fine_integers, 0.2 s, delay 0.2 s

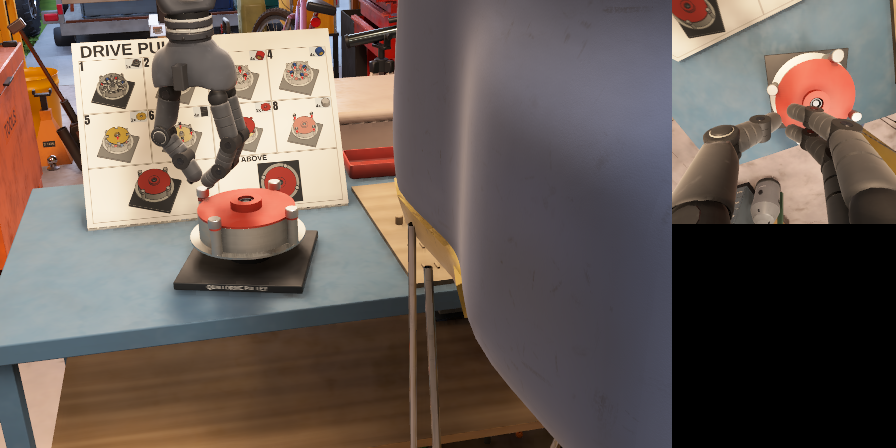R 610 281 148, 0 0 -100, -52 -85 0, 5, tips 0 -15 177, 15 13 178, -15 13 178. Camera -428 410 534, 87 -26 -42, -30 -95 -2
61027,28119,14767,30216,-8477,4,522,0,-1484,17670,1517,1285,17792,-1517,1290,17784

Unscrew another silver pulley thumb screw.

59849,27976,14823,24497,-19590,88,519,0,-1535,17696,1517,1292,17787,-1517,1265,17802
